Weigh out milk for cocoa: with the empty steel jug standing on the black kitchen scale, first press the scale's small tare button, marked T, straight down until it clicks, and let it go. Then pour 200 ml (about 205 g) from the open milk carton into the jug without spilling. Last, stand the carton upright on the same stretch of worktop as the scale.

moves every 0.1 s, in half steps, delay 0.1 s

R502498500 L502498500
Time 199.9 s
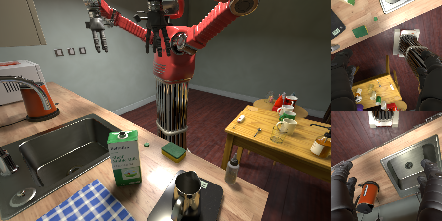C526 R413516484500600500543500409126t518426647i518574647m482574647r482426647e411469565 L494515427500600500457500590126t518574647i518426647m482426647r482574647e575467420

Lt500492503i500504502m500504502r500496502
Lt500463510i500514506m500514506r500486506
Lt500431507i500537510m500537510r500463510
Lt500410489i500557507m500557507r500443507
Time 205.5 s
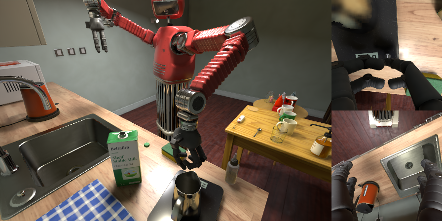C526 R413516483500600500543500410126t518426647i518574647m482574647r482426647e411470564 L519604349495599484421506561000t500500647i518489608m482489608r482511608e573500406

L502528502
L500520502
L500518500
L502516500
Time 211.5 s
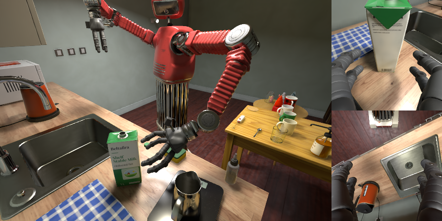C526 R413516484500600500543500410126t518426647i518574647m482574647r482426647e411470564 L487591353412545486484500599099t518558647i518443647m482443646r482557647e575506406

L472504496t500492500i500505500m500505500r500495500
L455508493m500505500r500495500
L447510489t500498500i500505500m500505500r500495500
L449510491i500505500m500505500r500495500
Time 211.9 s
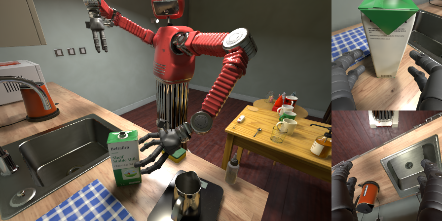C526 R413516484500600500543500410126t518426647i518574647m482574647r482426647e411470564 L480593352412545486484500599088t518551647i518447647m482447646r482553646e573509405

L457508493t500500501i500505500m500506500r500495500
L472504496t500498500i500505500m500506500r500495500
L484500497t500497500i500505500m500505500r500495500
L492498499500500500500t500497499i500505500m500505500r500495500
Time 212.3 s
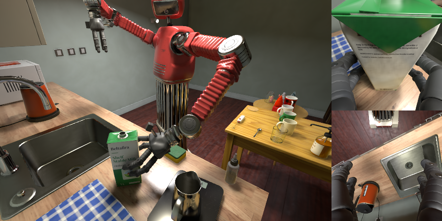C526 R413516484500600500543500410126t518426647i518574647m482574647r482426647e411470564 L472595351412545486484500599081t518550647i518453647m482453646r482547646e569515403

Lt500497500i500505500m500505500r500495500
Lt500496500i500505500m500505500r500495500
Lt500496500i500505500m500505500r500495500
Lt500496500i500505500m500505500r500495500
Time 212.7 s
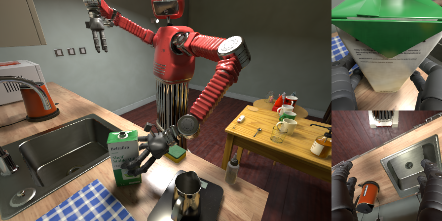C526 R413516484500600500543500410126t518426647i518574647m482574647r482426647e411470564 L471595351412545486484500599071t518546647i518458647m482459646r482542646e568515403

Lt500495500i500505500m500505500r500495500
Lt500495500i500505500m500505500r500495500
Lt500495500i500505500m500505500r500495500
Lt500495500i500501500m500499500r500500501
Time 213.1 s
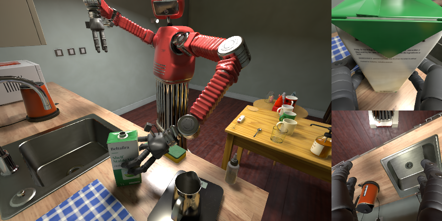C526 R413516483500600500543500410126t518426647i518574647m482574647r482426647e411470564 L471595351412545486484500599061t518540647i518463647m482463646r482537647e568515403

Lt500495500i500499500m500499500r500501500
Lt500495500
Lt500493499i500514498m500514498r500487498
Lt500484497i500528494m500527494r500474494
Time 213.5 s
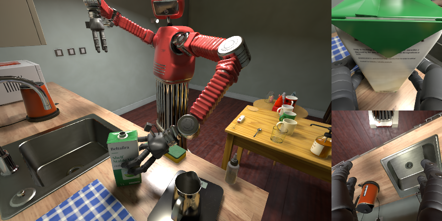C526 R413516484500600500543500410126t518426647i518574647m482574647r482426647e411470564 L471595351412545486484500599058t518536647i518462647m482462647r482538647e568515403

Lt500476493i500537488m500536488r500465489
Lm500534489
hold
Li500533489
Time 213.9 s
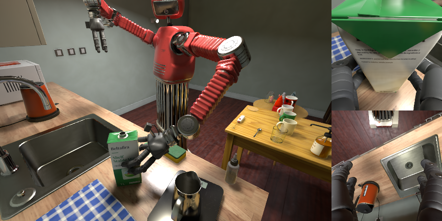C526 R413516483500600500543500410126t518426647i518574647m482574647r482426647e411470564 L471595351412545486484500599052t518534646i518466646m482466646r482535646e568515403

hold
R502498502 L504494502
L506490502
L512480499502496502500
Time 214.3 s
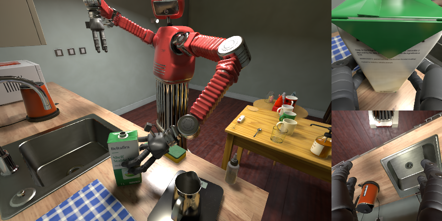C526 R413516483500600500543500410126t518426647i518574647m482574647r482426647e411470565 L471595351412546486484500599052t518534646i518466646m482466646r482534646e568515403

L522466493506490502500
L529458486510482503500
L533458482514474505500
L533464480518472507500
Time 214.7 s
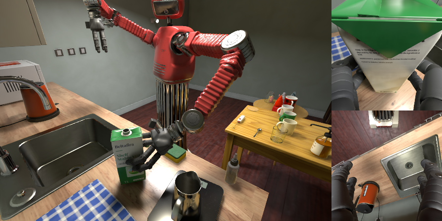C526 R413516484500600500543500410126t518426647i518574647m482574647r482426647e411470565 L475590348413545480475495597052t518534646i518466646m482466646r482534646e571511404

L531470478519470509500
L527476480519472509500
L527480480519472509500
L527480480521472511500
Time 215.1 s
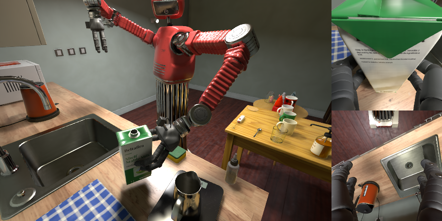C526 R413516483500600500543500410126t518426647i518574647m482574647r482426647e411470565 L481585343416545468456480588052t518534646i518466646m482466646r482534646e575506406

L525484482521474515500
L525486484519476515500
L523486487519476517500
L523488489521476519500
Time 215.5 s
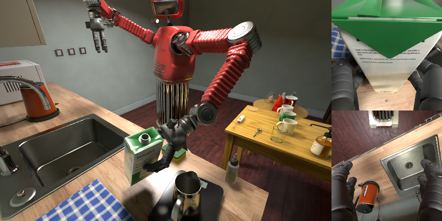C526 R413516483500600500543500410126t518426647i518574647m482574647r482426647e411470565 L486583339419542459444463574052t518534646i518466646m482466646r482534646e577504408

L521492491521478519500
L521492491519480521500
L522494493519482523500
L522494495519484523500
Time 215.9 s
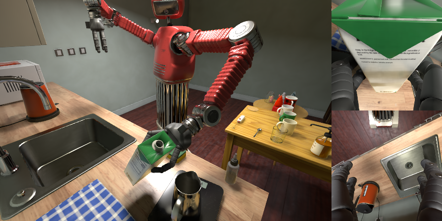C526 R413516483500600500543500410126t518426647i518574647m482574647r482426647e411470565 L491582336420538453440444557052t518534646i518466646m482466646r482534646e579503409

L520496499522486525500
L518498503522488527500
L518502505522490527500
L516502507518492527500
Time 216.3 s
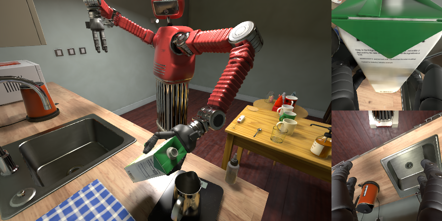C526 R413516483500600500543500410126t518426647i518574647m482574647r482426647e411470565 L494582336419531450446426541052t518534646i518466646m482466646r482534646e579504409

L512500507516494525500
L510500507513498519500
L506500508511500513500
L504498506506500508500
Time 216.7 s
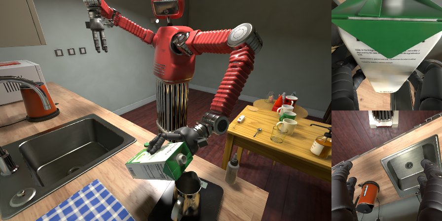C526 R413516483500600500543500410126t518426647i518574647m482574647r482426647e411470565 L497583337416524451458415531052t518534646i518466646m482466646r482534646e578505408

hold
hold
hold
hold
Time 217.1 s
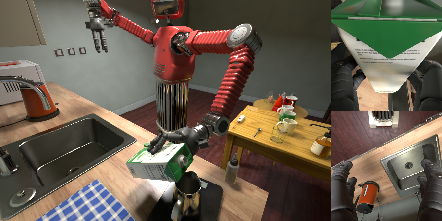C526 R413516483500600500543500410126t518426647i518574647m482574647r482426647e411470565 L497583337416523451459413529052t518534646i518466646m482466646r482534646e578505408

hold
L500492502
hold
hold
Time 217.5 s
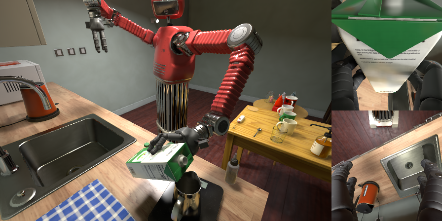C526 R413516483500600500543500410126t518426647i518574647m482574647r482426647e411470565 L497583337416523451459414529052t518534646i518466646m482466646r482534646e578505408

L502494502500500502500
hold
hold
L498494504505500510500
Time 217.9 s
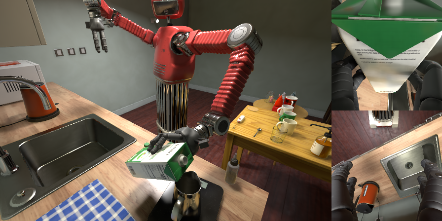C526 R413516483500600500543500410126t518426647i518574647m482574647r482426647e411470565 L497583337416523451459413529052t518534646i518466646m482466646r482534646e578505408

L494490506511500519500
L495488508515500523500
L494484506518500525500
L496482506518500525500
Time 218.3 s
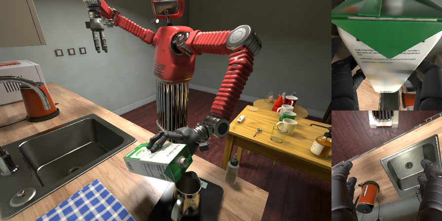C526 R413516483500600500543500410126t518426647i518574647m482574647r482426647e411470565 L496581338413517453470407521052t518534646i518466646m482466646r482534646e577506407

L496482506518500525500
L496482504515500523500t500476493i500536488m500535488r500465488
L496482504515500521500
L498482504513500521500
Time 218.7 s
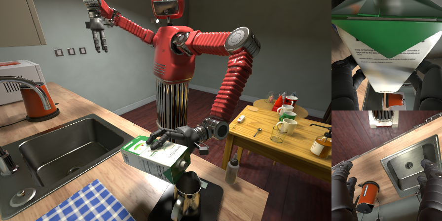C526 R413516483500600500543500410126t518426647i518574647m482574647r482426647e411470565 L494578339411508454487401510052t518534646i518466646m482466646r482534646e576508407

L498482506513500519500
L498484504511500517500
L498484504509500513500
L498486502507500510500
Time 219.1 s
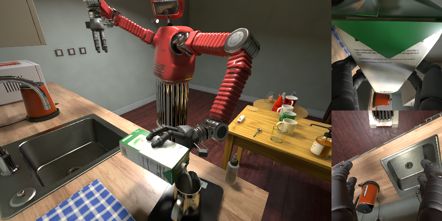C526 R413516483500600500543500410126t518426647i518574647m482574647r482426647e411470565 L494576339411500455500400500052t518534646i518466646m482466646r482534646e575509406

L500488502504500508500
L500490502
L502492502500500502500
L502492500500500502500
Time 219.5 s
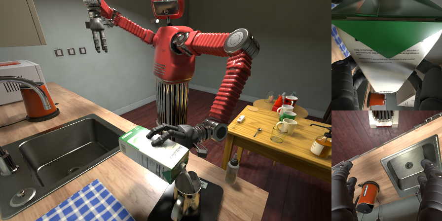C526 R413516483500600500543500410126t518426647i518574647m482574647r482426647e411470565 L494574340411498455504400497052t518534646i518466646m482466646r482534646e575509406

hold
L500494502500500502500
hold
L502494502500500502500
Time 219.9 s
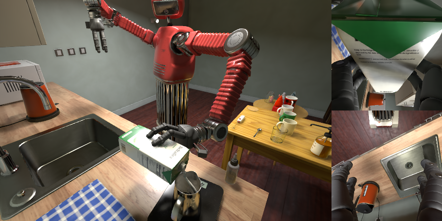C526 R413516483500600500543500410126t518426647i518574647m482574647r482426647e411470565 L494574340411497455505400496052t518534646i518466646m482466646r482534646e575509406

L502494502
hold
L502494502502500502500
hold
